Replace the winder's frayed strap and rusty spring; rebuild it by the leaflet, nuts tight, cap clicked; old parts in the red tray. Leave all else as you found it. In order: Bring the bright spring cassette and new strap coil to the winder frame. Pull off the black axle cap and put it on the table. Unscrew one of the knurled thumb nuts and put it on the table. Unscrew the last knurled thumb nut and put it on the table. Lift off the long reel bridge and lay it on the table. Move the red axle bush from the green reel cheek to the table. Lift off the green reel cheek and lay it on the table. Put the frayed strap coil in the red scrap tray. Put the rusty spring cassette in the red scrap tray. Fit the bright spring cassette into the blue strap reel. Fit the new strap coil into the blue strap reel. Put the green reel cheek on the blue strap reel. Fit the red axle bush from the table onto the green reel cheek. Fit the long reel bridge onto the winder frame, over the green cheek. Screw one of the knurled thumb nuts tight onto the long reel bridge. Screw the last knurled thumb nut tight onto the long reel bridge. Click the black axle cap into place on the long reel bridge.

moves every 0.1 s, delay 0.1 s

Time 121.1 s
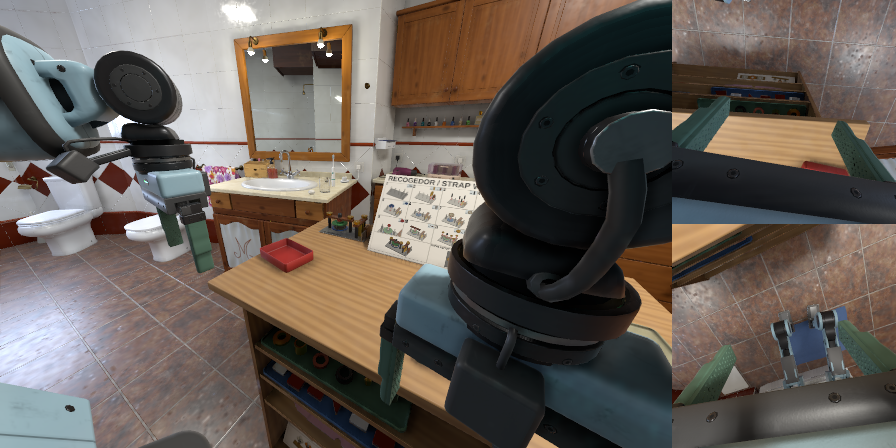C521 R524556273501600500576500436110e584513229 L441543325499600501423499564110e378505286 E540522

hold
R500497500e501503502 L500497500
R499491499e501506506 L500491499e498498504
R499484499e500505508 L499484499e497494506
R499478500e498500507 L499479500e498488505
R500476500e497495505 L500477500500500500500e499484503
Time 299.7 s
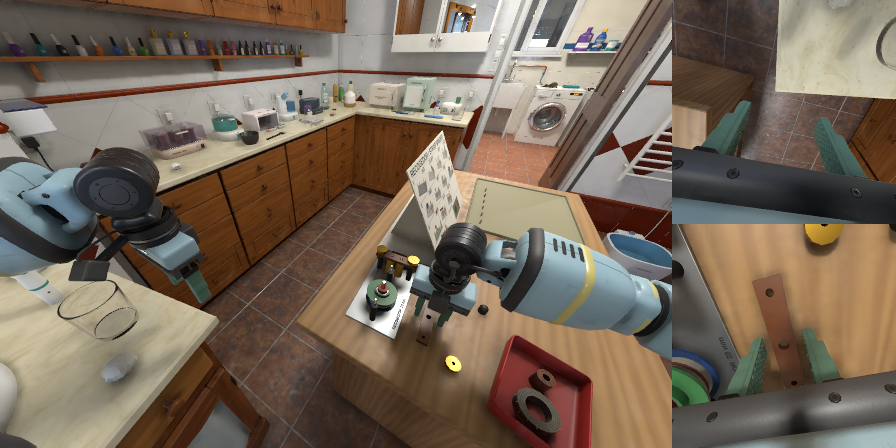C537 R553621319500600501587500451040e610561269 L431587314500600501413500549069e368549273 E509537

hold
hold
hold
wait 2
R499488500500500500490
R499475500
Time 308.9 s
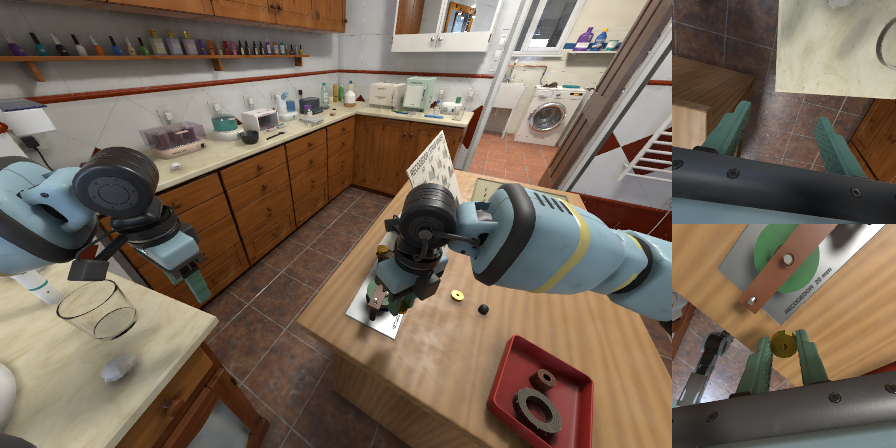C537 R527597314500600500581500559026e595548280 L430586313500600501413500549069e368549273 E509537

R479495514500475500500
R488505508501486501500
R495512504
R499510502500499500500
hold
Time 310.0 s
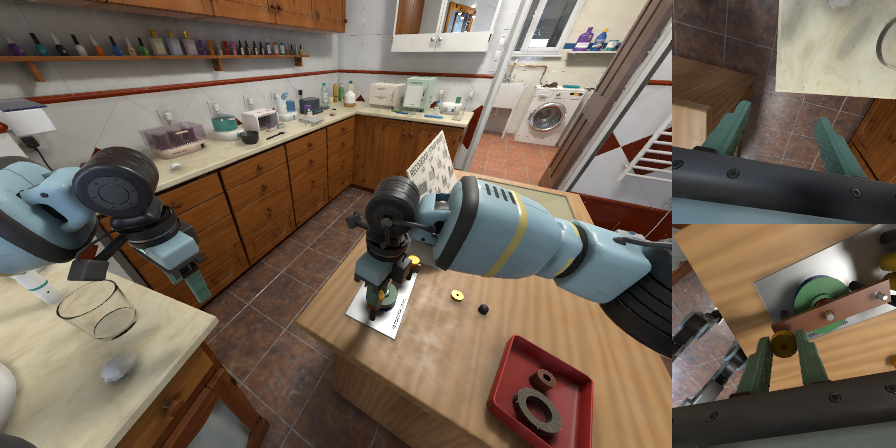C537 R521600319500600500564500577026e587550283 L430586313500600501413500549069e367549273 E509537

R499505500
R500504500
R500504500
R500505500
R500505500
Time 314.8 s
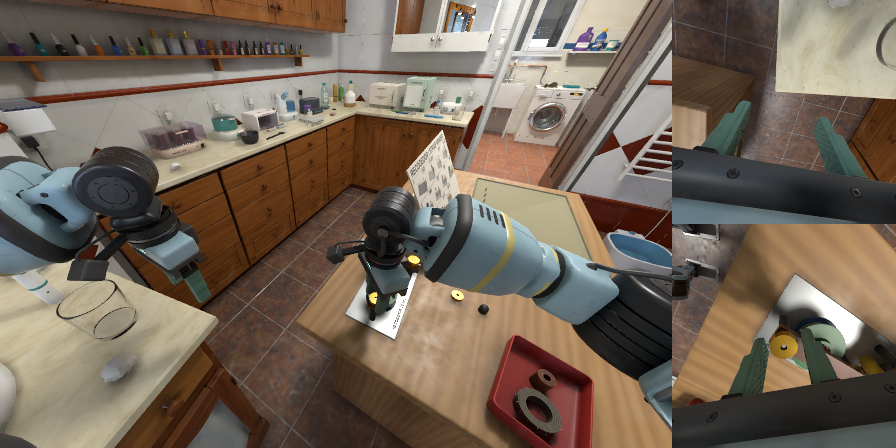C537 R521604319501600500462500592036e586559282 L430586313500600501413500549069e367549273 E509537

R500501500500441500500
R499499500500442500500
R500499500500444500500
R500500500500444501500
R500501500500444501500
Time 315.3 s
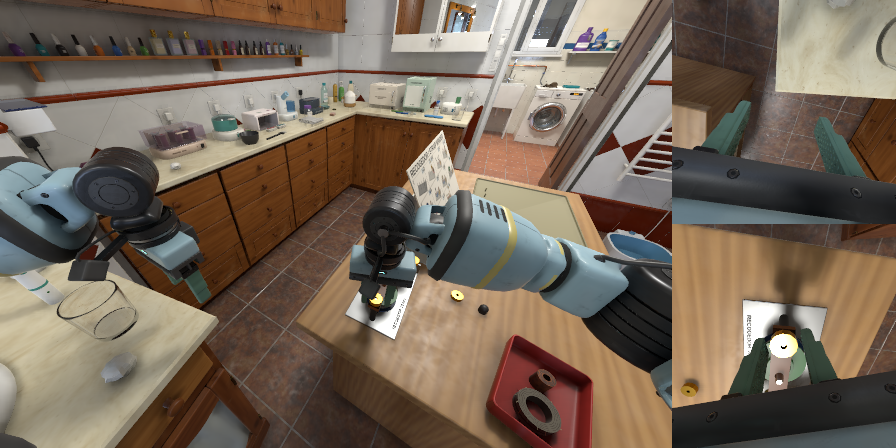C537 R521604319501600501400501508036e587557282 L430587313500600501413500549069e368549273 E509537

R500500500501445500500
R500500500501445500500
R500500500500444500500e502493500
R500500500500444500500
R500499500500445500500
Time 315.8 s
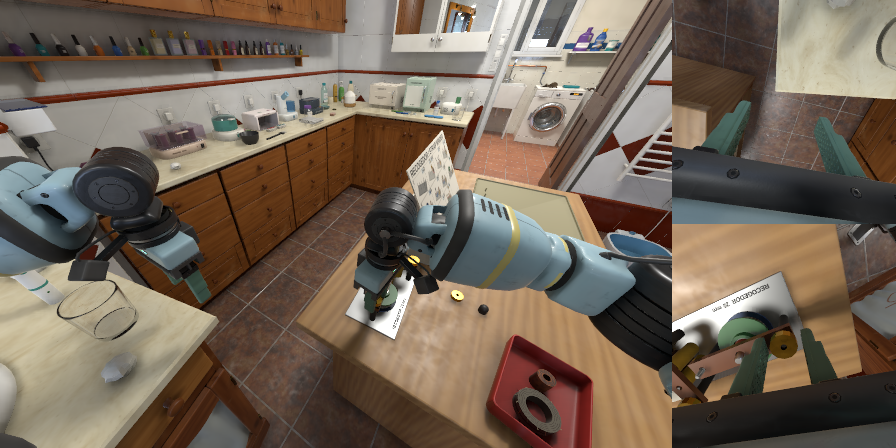C537 R521604319500600501445501416036e588554282 L430586313500600501413500549069e367549273 E509537

R500500500500444500500
R500500500500444500500
R500500500500444500500
R500500500500445500500
R500500500500445500500
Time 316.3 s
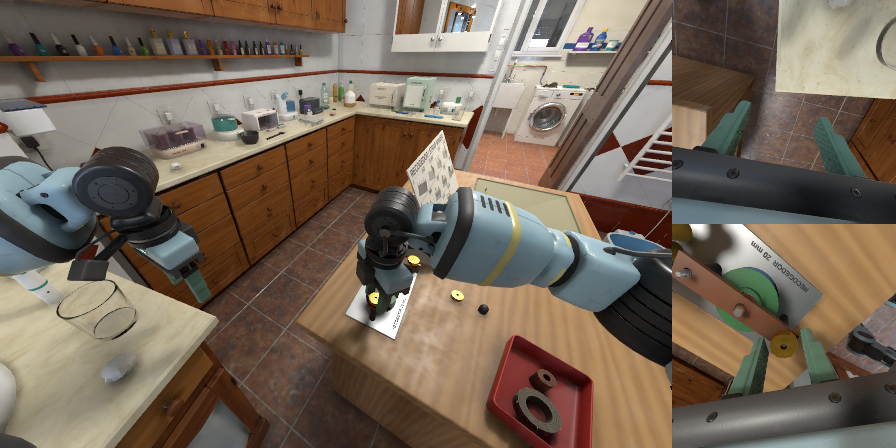C537 R521604319500600500547500412036e588553282 L430586313500600501413500549069e367549273 E509537

R500500500500444501500
R500500500500444501500
R500500500500444500500
R500500500500444500500
R500500500500455500484
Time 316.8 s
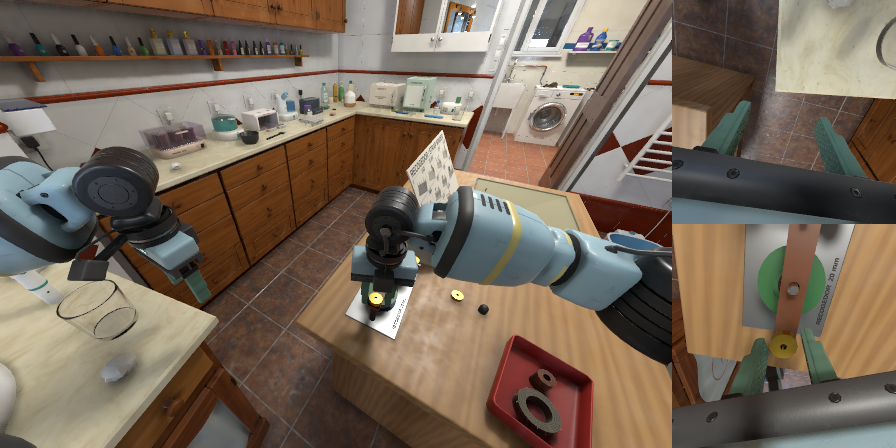C537 R521604319500600500600500498036e588552282 L430586313500600501413500549069e367549273 E509537

R500500500500492500500
R500500500500529500500e500498500
R500500500500548500500
R500500500500554500500
R500500500500556500500
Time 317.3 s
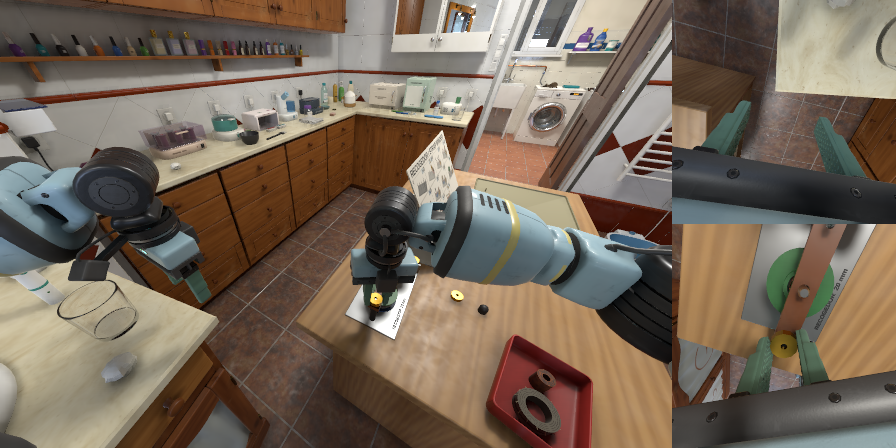C537 R521604319500600500600500495027e588552282 L430587314500600501413500549069e367549273 E509537

R500500500500556500490
R500500500499556500500
R500500500499556500500
R500500500500555500500
R500500500500555499500
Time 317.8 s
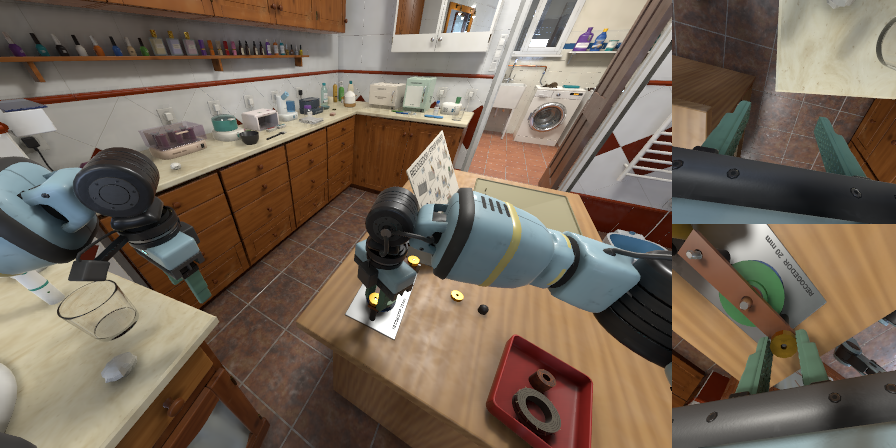C537 R521604319499600500543501410026e588554282 L430587314500600501413500549069e367549273 E509537

R500500500499556500500
R500500500499556500500e500500500
R500500500500556500500
R500500500500556500500
R500500500500555500500
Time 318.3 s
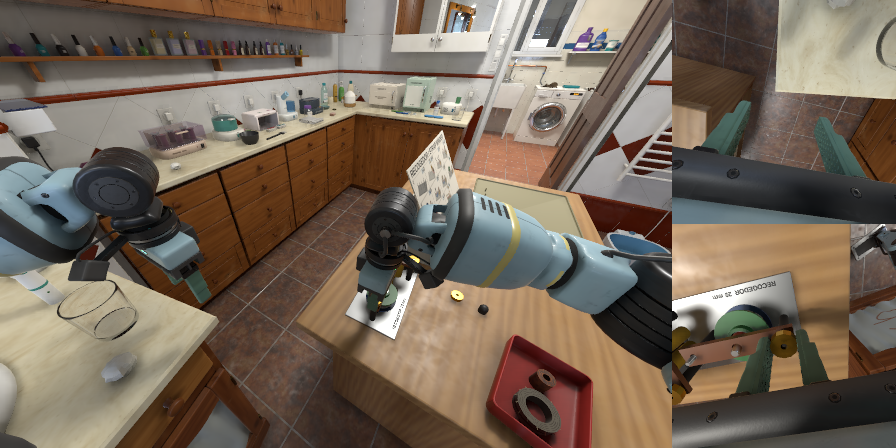C537 R521604319500600501442501418026e588554282 L430587314500600501413500549069e367549273 E509537

R500500500500555500500
R500500500499556500500
R500500500499556500500
R500500500500556500500
R500500500500557500500
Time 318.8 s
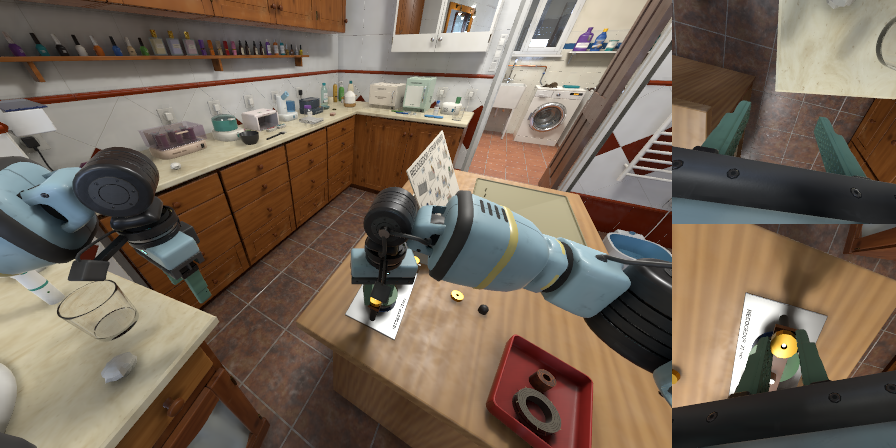C537 R521604319500600501401500511026e587557282 L430587314500600501413500549069e368549273 E509537

R500500500500558500500
R500500500500559500500e499502500
R500500500499559500500
R500500500499558500500
R500500500500549500500
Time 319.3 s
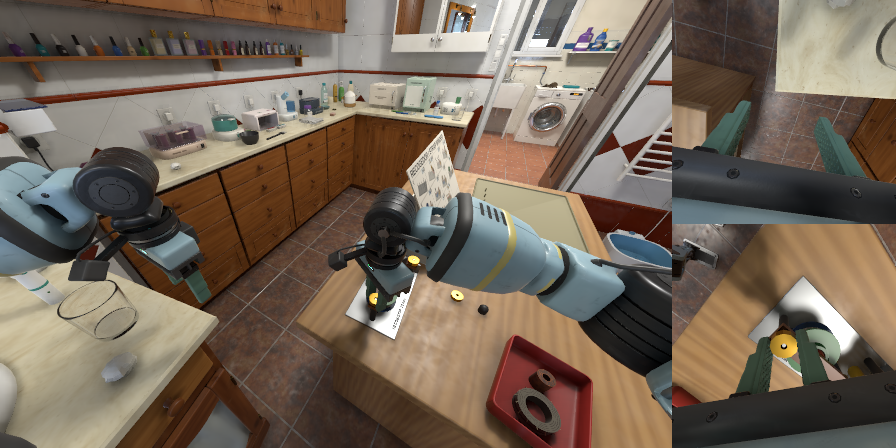C537 R521604319501600500466500594026e586559282 L430587314500600501413500549069e368549273 E509537

R500500500500527500500
hold
hold
R500500500500480500510
R500500500500460500500
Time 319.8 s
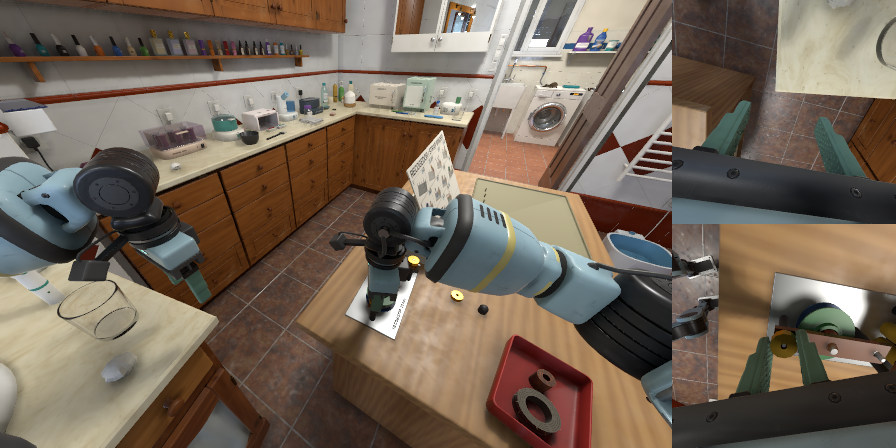C537 R521604319501600500507500600026e586560282 L430587314500600501413500549069e367549273 E509537

R500500500500450500500
R500500500500444500500
R500500500500442500500
R500500500500442500500
R500500500500443500500
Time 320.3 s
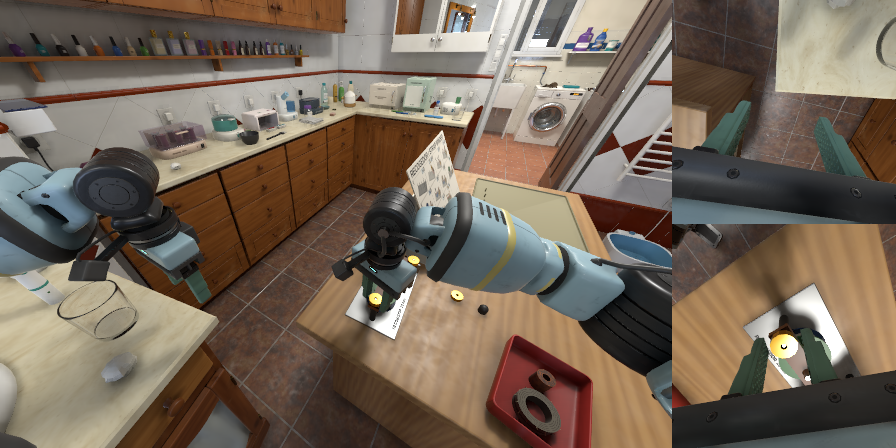C537 R521604319501600500426500567036e587558282 L430587314500600501413500549069e367549273 E509537

R500500500501444500500
R500500500501444500500
R500500500500444500500
R500500500500444500500
R500500500500444501500
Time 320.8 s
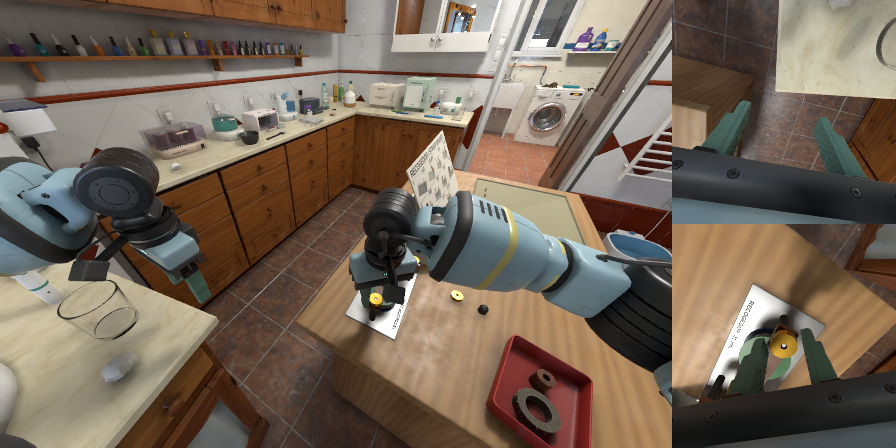C537 R521604319501600501406501466036e587556282 L430587314500600501413500549069e367549273 E509537

R500500500500444500500e502494500
R500500500500445500500
R500500500500445500500
R500500500500444500500
R500500500500444500500
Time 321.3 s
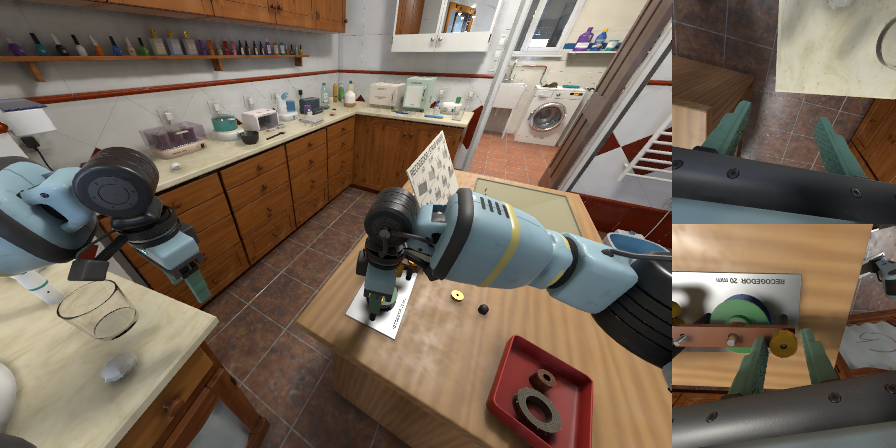C537 R521604319500600501484501401036e588554282 L430586313500600501413500549069e368549273 E509537

R500500500500444500500
R500500500500444500500
R500500500500445501500
R500500500500445501500
R500500500500444500500
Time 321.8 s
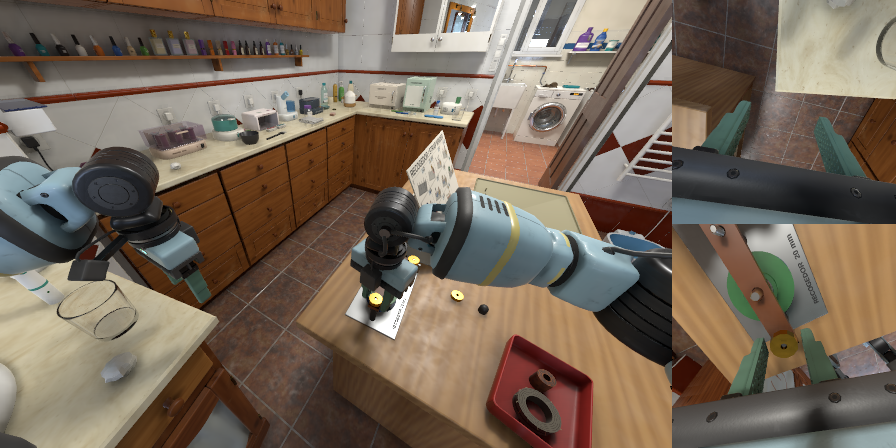C537 R521604319500600500579500439036e588553282 L430586313500600501413500549069e368549273 E509537

R500500500500444500500
R500500500500444500500
R500500500501454500484
R500500500500492500500e501495500
R500500500500530500500
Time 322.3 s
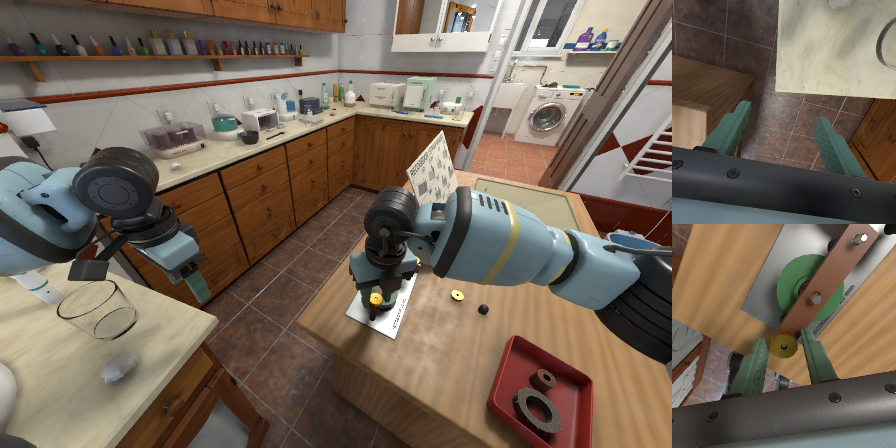C537 R521604319500600500594500534032e587552282 L430586313500600501413500549069e367549273 E509537

R500500500500548500500
R500500500500554500500
R500500500500556500500
R500500500499556500490
R500500500499556500500
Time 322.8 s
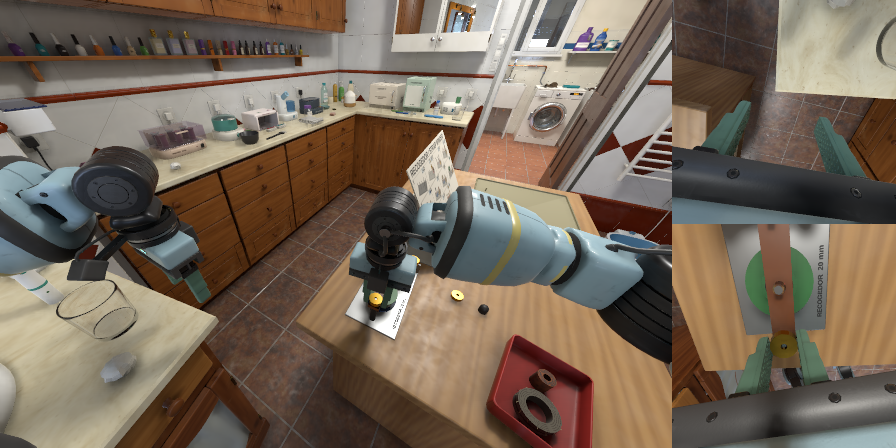C537 R521604319500600500589500454027e588552282 L430586313500600501413500549069e367548273 E509537

R500500500500556500500
R500500500500555500500
R500500500500555500500
R500500500500556500500
R500500500499556500500
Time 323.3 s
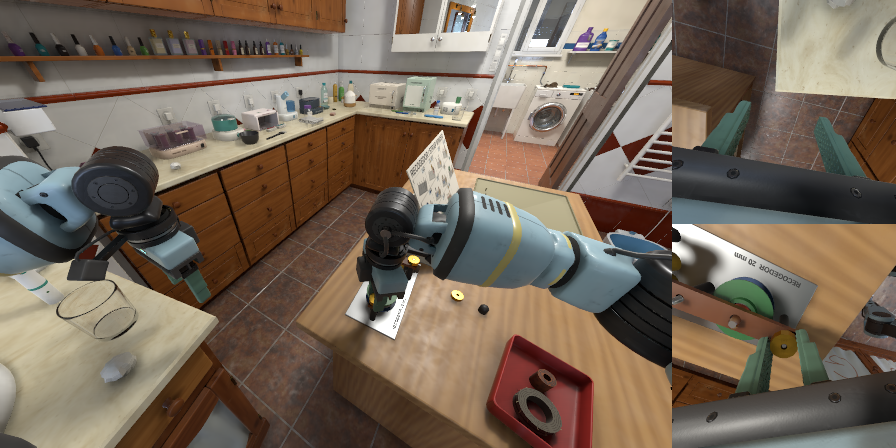C537 R521604319499600501503501400027e588553282 L430586313500600501413500549069e368548273 E509537

R500500500499556500500
R500500500499556500500
R500500500500556500500
R500500500500556500500
R500500500499556500500e499500500
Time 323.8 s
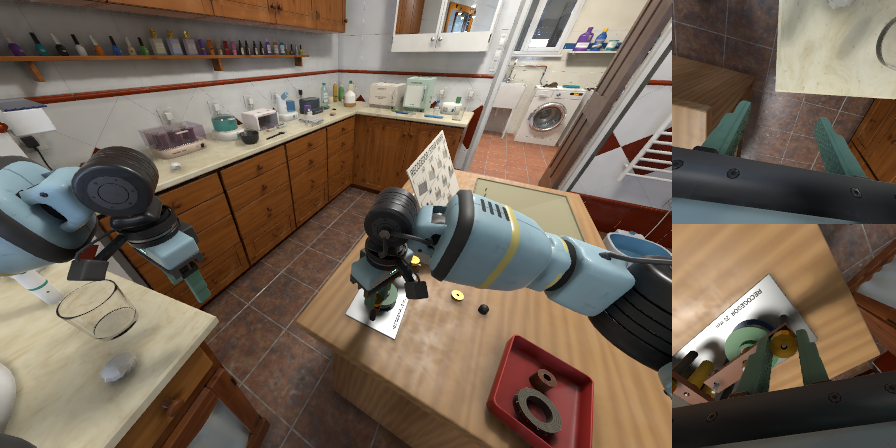C537 R521604319500600501414501450027e587555282 L430586313500600501413500549069e368548273 E509537

R500500500499555500500
R500500500500556500500
R500500500500558500500
R500500500500558500500
R500500500500558500500
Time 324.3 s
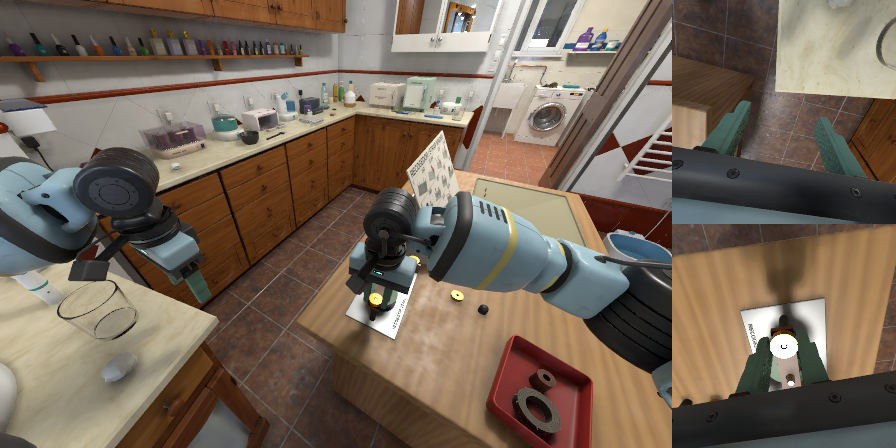C537 R521604319501600501415500552027e587557282 L430587314500600501413500549069e368549273 E509537

R500500500499558500500
R500500500499559500500
R500500500499550500500
R500500500499526500500
hold
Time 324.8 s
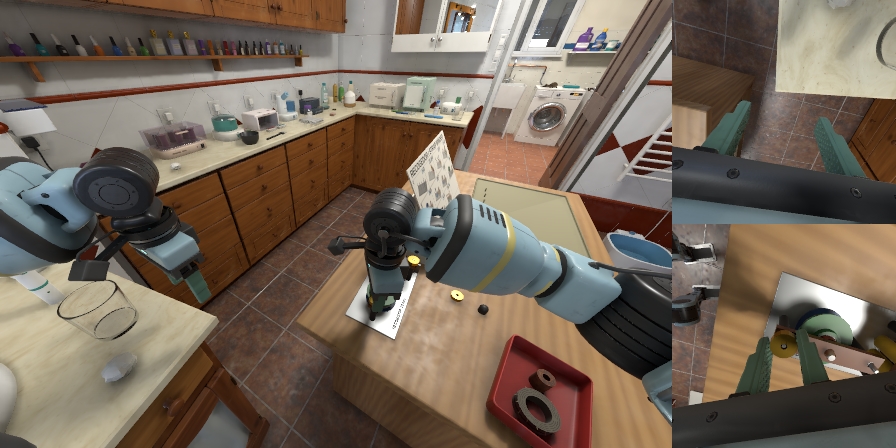C537 R521604319500600500504500600027e586560282 L430587314500600501413500549069e367549273 E509537

R500500500500501500500
hold
hold
R500500500500480500510
R500500500500460500509
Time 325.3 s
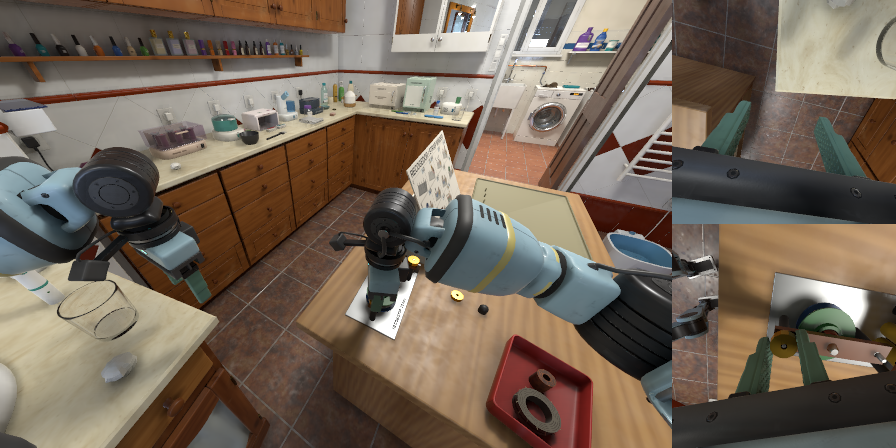C537 R521604319501600500507500600027e586560282 L430587314500600501413500549069e367549273 E509537

R500500500500450500500
R500500500500444500500
R500500500500442500500
R500500500500442500500
R500500500501443500500
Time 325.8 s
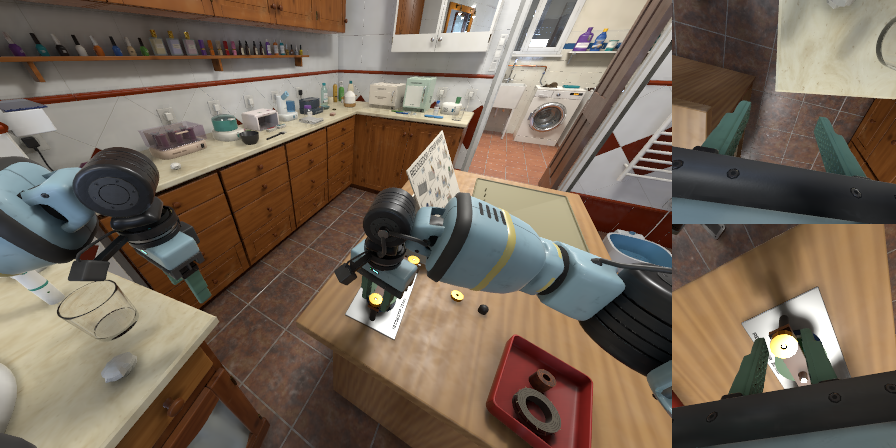C537 R521604319501600500419500558036e587558282 L430587314500600501413500549069e367549273 E509537

R500500500501444500500
R500500500500444500500
R500500500500444500500e502493500
R500500500500444500500
R500500500500444500500
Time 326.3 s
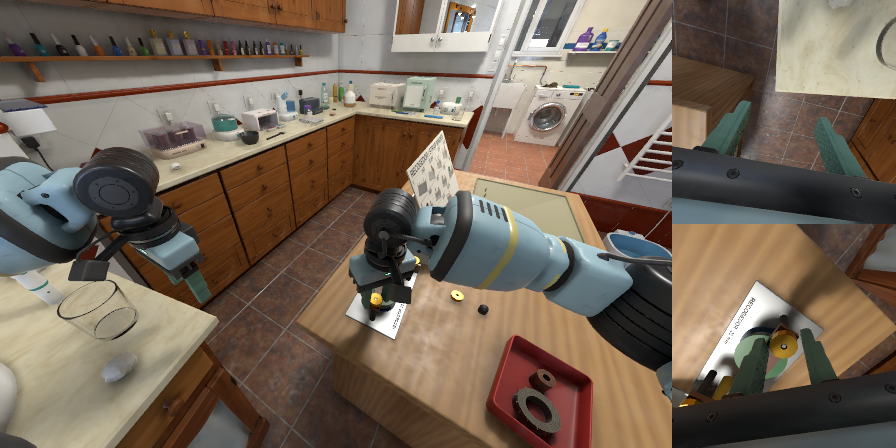C537 R521605319501600501410501456036e587556282 L430587314500600501413500549069e368549273 E509537

R500500500500444501500
R500500500500445501500
R500500500500445500500
R500500500500444500500
R500500500500444500500
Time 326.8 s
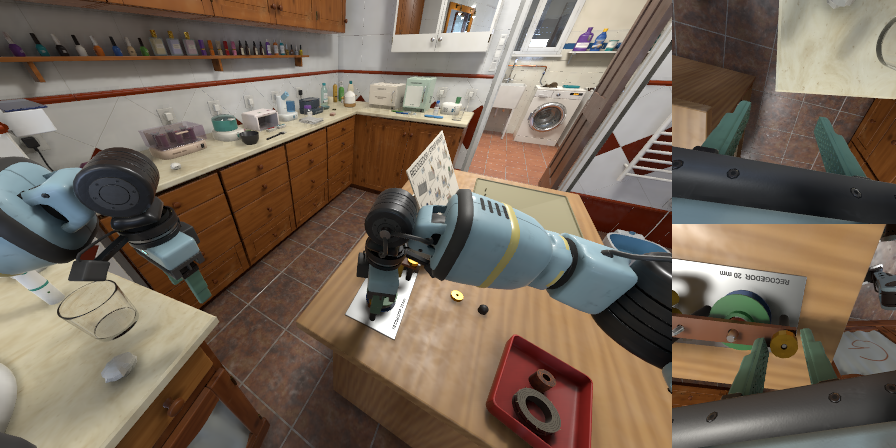C537 R521605319500600500495500400036e588554282 L430587314500600501413500549069e367549273 E509537

R500500500501445500500
R500500500501445500500
R500500500500444500500
R500499500500444500500
R500499500500444500500
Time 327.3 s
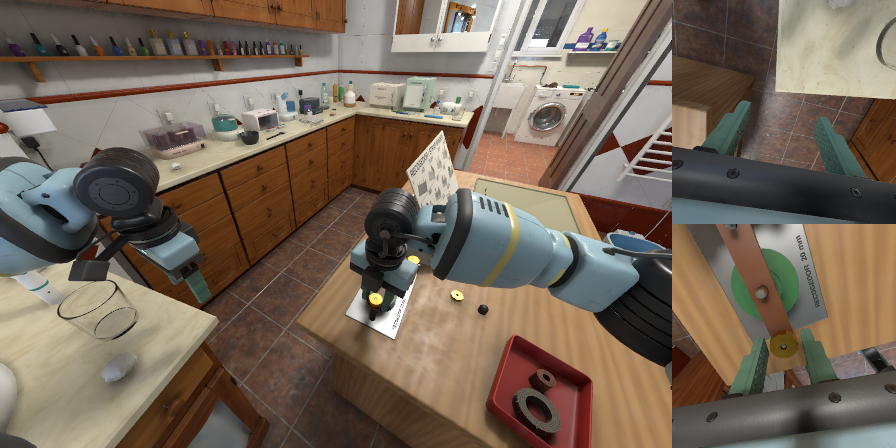C537 R521605319500600500585500448036e588553282 L430587314500600501413500549069e367549273 E509537

R500500500500444500500
R500501500500445500500
R500500500500454500485
R500500500500491500500e499496501
R500500500500529500500
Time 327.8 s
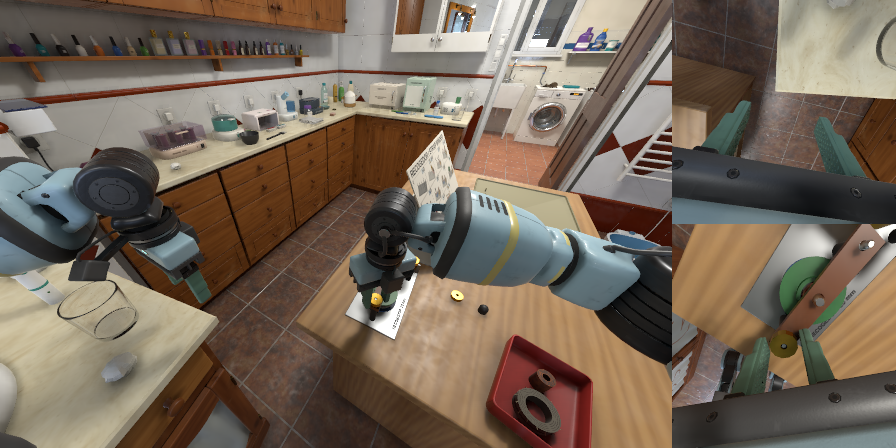C537 R521604319500600500594500535028e587552282 L430587314500600501413500549069e367549273 E509537

R500500500500548500500
R500500500500555500500
R500500500499556500500
R500500500499556500490
R500500500500556500500
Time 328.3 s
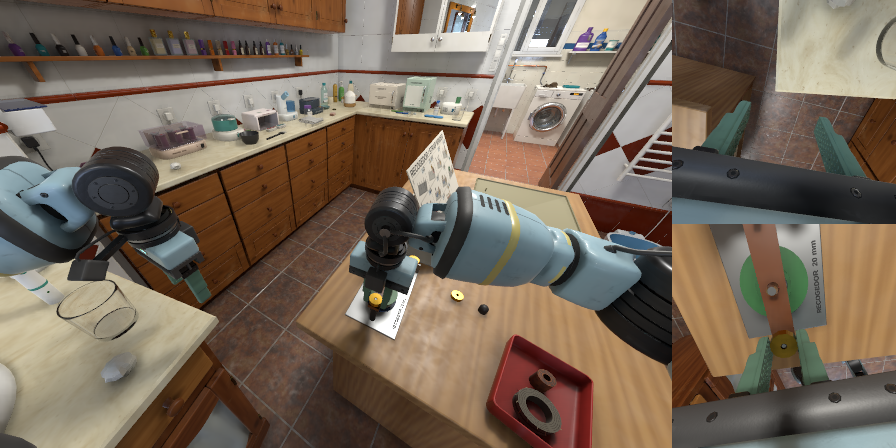C537 R521604319500600500583500445027e588552282 L430586313500600501413500549069e367549273 E509537

R500500500500556500500
R500500500500555500500
R500500500500555500500
R500500500500556500500
R500500500500556500500
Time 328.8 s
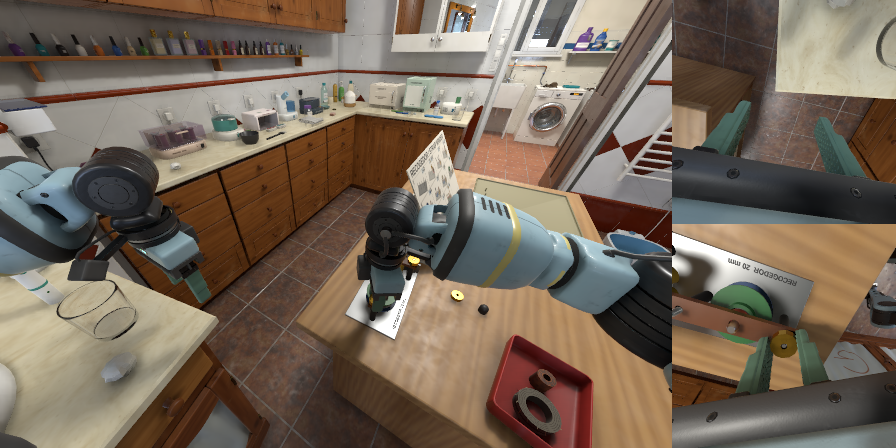C537 R521604319499600501492501400027e588554282 L430586313500600501413500549069e367549273 E509537

R500500500499556500500e500500500
R500500500499556500500
R500500500499556500500
R500501500500556500500
R500501500500555500500
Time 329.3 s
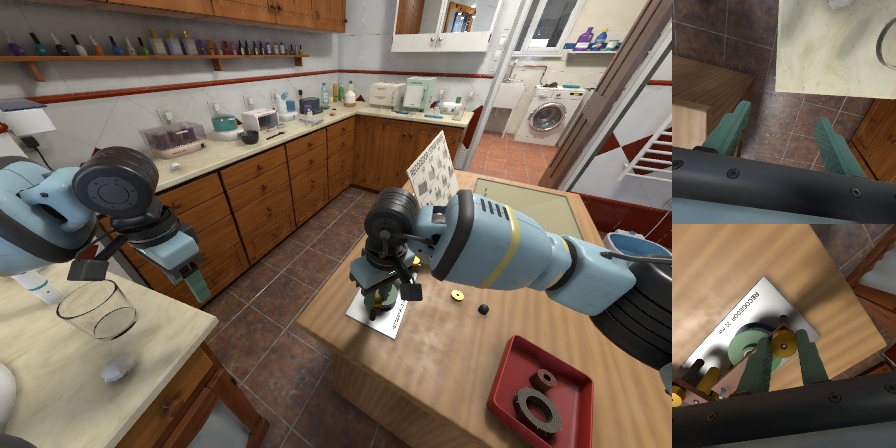C537 R521604319500600501405500469027e588555282 L430586313500600501413500549069e368549273 E509537

R500500500499556500500
R500500500499556500500
R500500500500557500500
R500500500500558500500
R500501500500559500500
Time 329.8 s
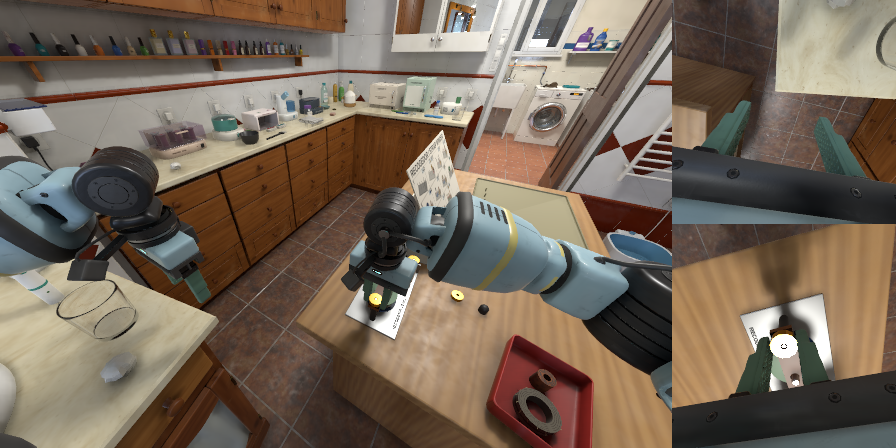C537 R521604319501600501421500561027e587557282 L430586313500600501413500549069e367549273 E509537

R500500500499559500500
R500500500499558500500e499502500
R500500500500549500500
R500500500500526500500
R500500500500508500500
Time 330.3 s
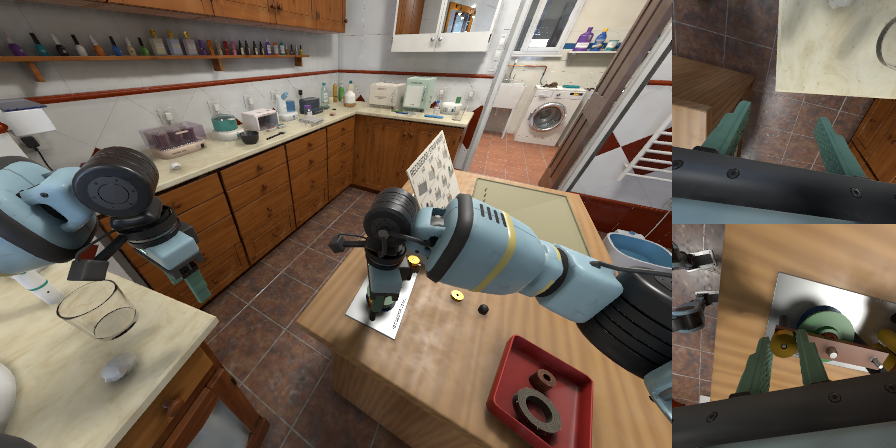C537 R521604319500600500508500600026e586559282 L430586313500600501413500549069e367549273 E509537

hold
hold
R500500500500480500510
R500500500500460500500
R500500500500449500500
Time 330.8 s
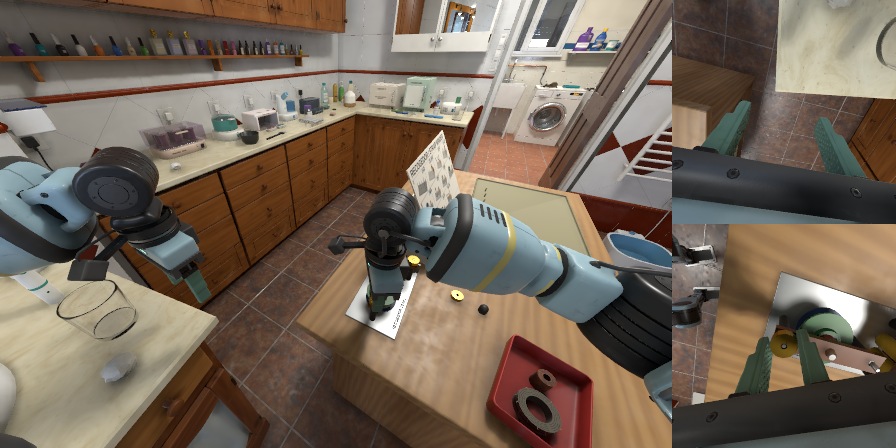C537 R521604319500600500490500600035e586559282 L430586313500600501413500549069e367549273 E509537

R500501500500444500500
R500500500500442500500
R500500500501442500500
R500500500501442500500
R500500500500442500500
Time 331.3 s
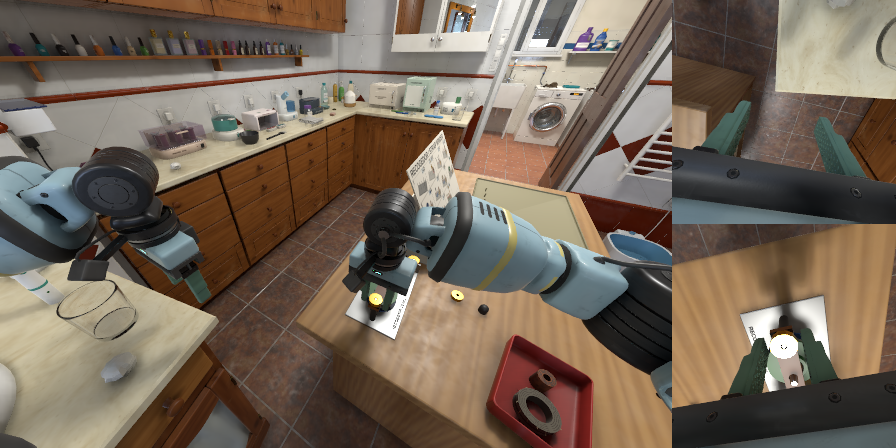C537 R521605319501600501408500539036e587557282 L430586313500600501413500549069e368549273 E509537

R500500500500442500500
R500500500500442500500
R500500500500442500500
R500500500500442500500
R500500501500443501500
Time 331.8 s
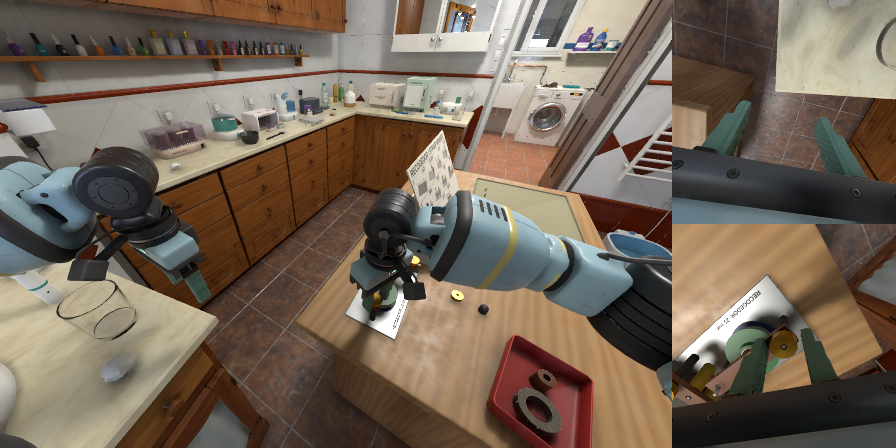C537 R521605319500600501432501427036e587555282 L430586313500600501413500549069e367549273 E509537

R500499501500444501500e502494500
R500500500501445500500
R500500499501445500500
R500500500500445500500
R500500500500445500500
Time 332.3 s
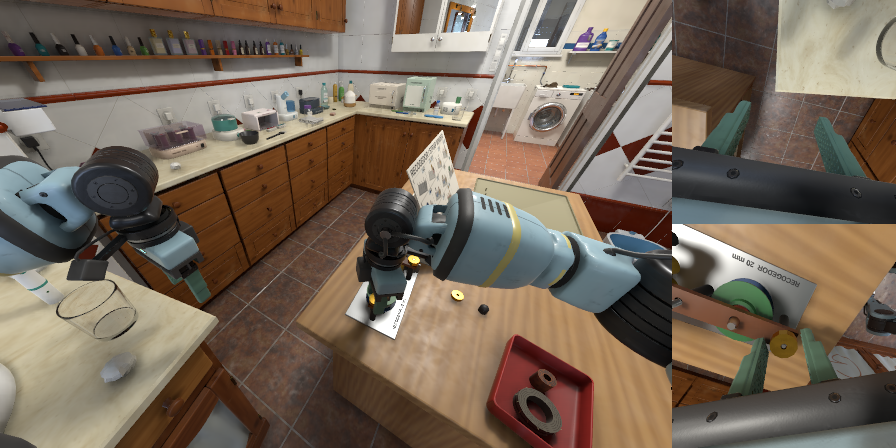C537 R521604319500600501521501402036e588553282 L430586313500600501413500549069e368548273 E509537

R500500500500444500500
R500500500500444500500
R500500500500445500500
R500500500500445500500
R500500500500444500500
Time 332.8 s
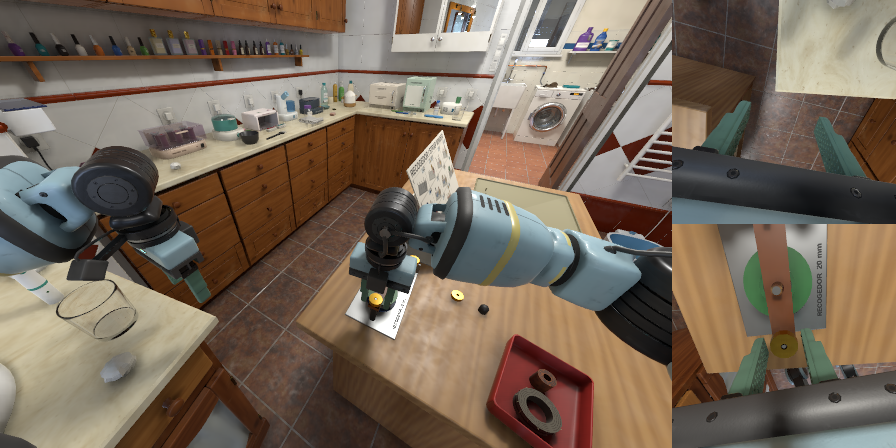C537 R521604319500600500596500471036e588552282 L430586313500600501413500549069e367548273 E509537

R500500500500443500500
R500500500500442500500e500495500
R500500500500442500500
R500500500500465500484
R500500500500508500500
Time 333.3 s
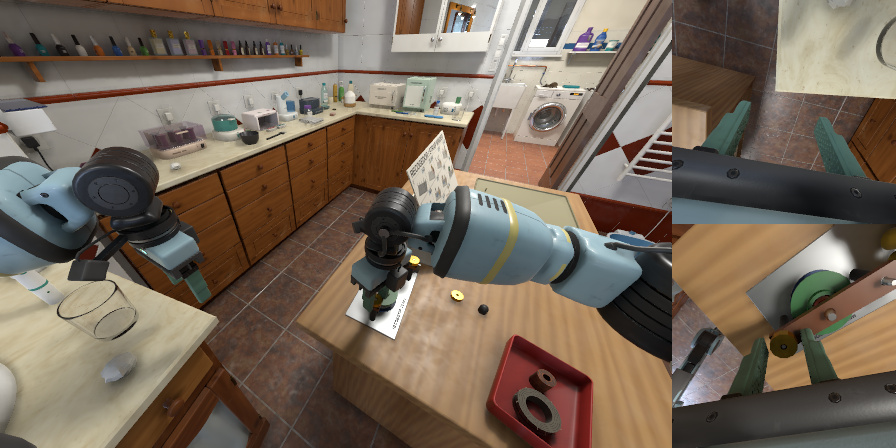C537 R521605319500600499572500570031e587551283 L430586313500600501413500549069e368549273 E509537

R500500500500539500500
R500500500500551500500
R500500500500555500500
R500500500500556500500
R500500500500556500490
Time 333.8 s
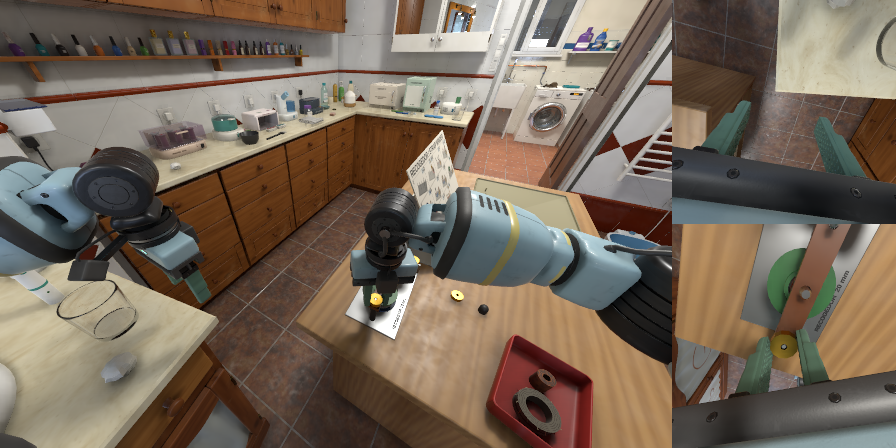C537 R521605319500600500600500496027e588552282 L430586313500600501413500549069e367549273 E509537

R500500500499556500500
R500500500499556500500
R500500500500556500500e501497500
R500500500500555500500
R500500500499555500500
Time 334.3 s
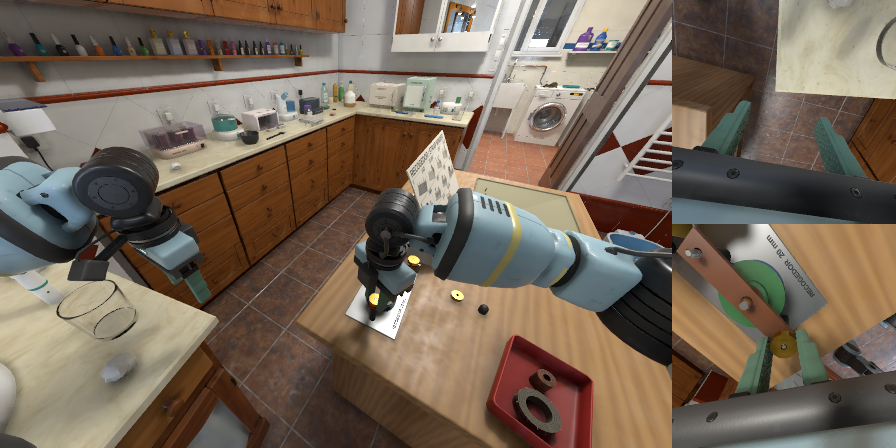C537 R521605319499600501545501411027e588553282 L430586313500600501413500549069e367549273 E509537

R500500500499556500500
R500500500499556500500
R500500500499556500500
R500500500499556500500
R500500500499556500500
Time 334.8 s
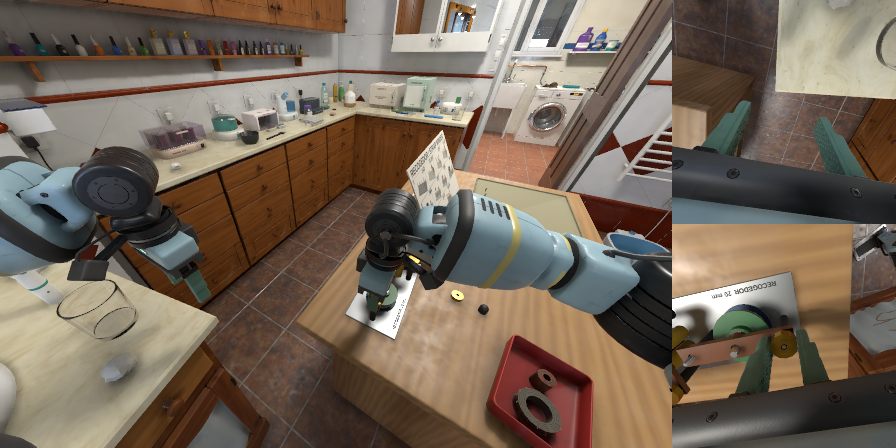C537 R521605319500600501443501418027e588554282 L430586313500600501413500549069e367549273 E509537

R500500500499555500500
R500500500499555500500
R500500500500539500500
R500500500500516500500
hold
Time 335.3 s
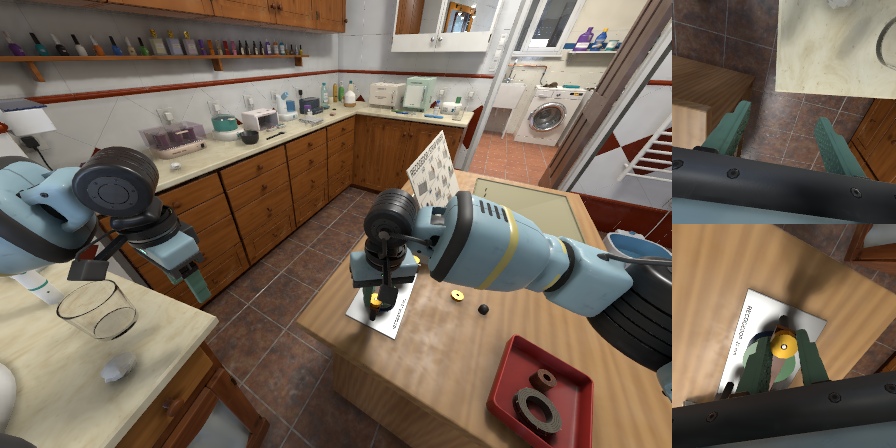C537 R521605319500600501400500491027e587556282 L430586313500600501413500549069e368549273 E509537

hold
R500500500500508500500
R500500500500515500500
R500500500500518500500
R500500500500518500500
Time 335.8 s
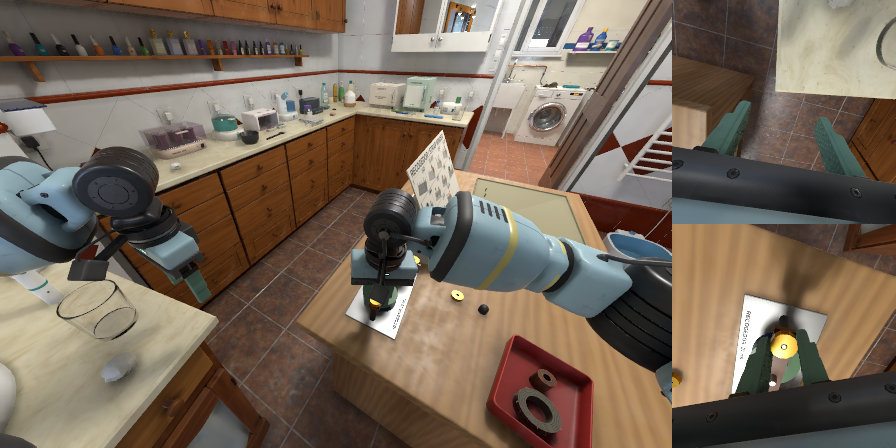C537 R521605319500600501400500506027e587556282 L430586313500600501413500549069e367549273 E509537

R500500500500518500500
R500500500500518500500
R500500500500518500500
R500500500500518500500
R500500500500518500500
